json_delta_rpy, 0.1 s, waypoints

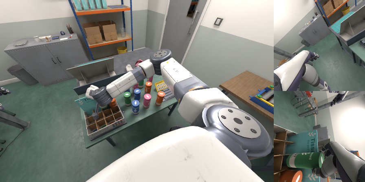R 572 -21 253, 50 -32 -81, 68 72 14, 35, tips 15 13 125, 15 80 125, 6 45 63, -10 43 56, -22 42 51. L 713 396 350, 0 0 -100, -100 0 0, 96, tips 15 12 123, 21 -106 124, 4 -106 125, -13 -107 122, -28 -104 102. Base. Camera 116 -41 737, 55 -35 -76, -53 -85 0

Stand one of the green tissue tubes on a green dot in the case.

{"right": {"position": {"x": 2.2, "y": -3.5, "z": -12.3}, "rotation": {"roll": 0.2, "pitch": -0.1, "yaw": 0.0}, "grip": 0.21, "thumb": {"thumb_x": -0.2, "thumb_y": 12.8, "thumb_z": -1.1}, "index": {"index_x": 1.2, "index_y": -11.4, "index_z": -0.9}, "middle": {"middle_x": 0.0, "middle_y": -0.7, "middle_z": -0.2}, "ring": {"ring_x": -0.4, "ring_y": -0.4, "ring_z": -0.5}, "little": {"little_x": 0.5, "little_y": -0.4, "little_z": 0.1}}, "left": {"position": {"x": -1.0, "y": -1.0, "z": 0.3}}, "base": {"forward": -0.1, "left": -0.1, "turn_left": 0.0}}
